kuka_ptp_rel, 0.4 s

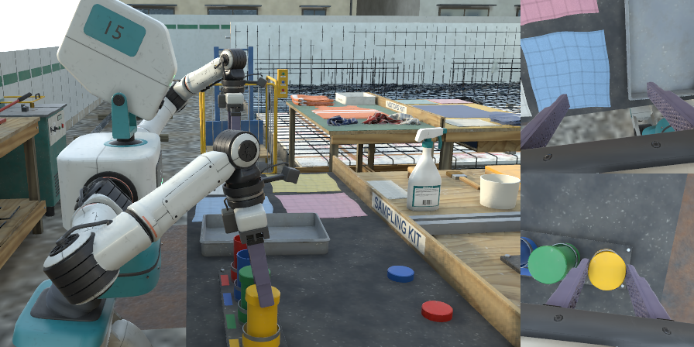R joints 132 90 -100 118 -80 109 -151, 345 -431 120, 18 0 -98, 0 -100 0, 60. L joints 142 58 -102 105 -55 113 -129, 347 293 228, 0 0 -100, 0 -100 0, 128. Torso joints 215. Base. Camera 232 -1326 558, 12 96 -24, 99 -12 0

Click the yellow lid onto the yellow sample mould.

R: PTP_REL {A1 -0.31, A2 0.33, A3 0.01, A4 0.36, A5 -0.26, A6 -0.34, A7 -0.03}
R: GRIP(52.9)
L: PTP_REL {A1 -0.02, A2 -0.06, A3 -0.01, A4 -0.05, A5 0.00, A6 -0.01, A7 0.00}
